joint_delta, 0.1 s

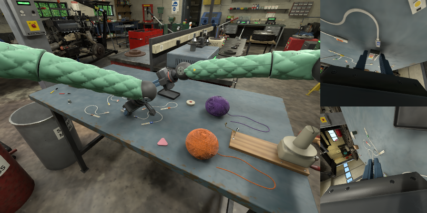R joints 106 43 -113 100 -61 18 -112, 896 -63 97, 42 74 -52, -26 -44 -86, 5. L joints 109 24 -116 112 69 -93 -48, 763 70 17, 46 45 -77, -69 72 0, 34. Torso joints 528. Camera 149 -13 447, 83 -11 -55, -13 -99 0

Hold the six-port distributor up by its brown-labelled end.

R500500500500500500500495 L500499500500500500500466
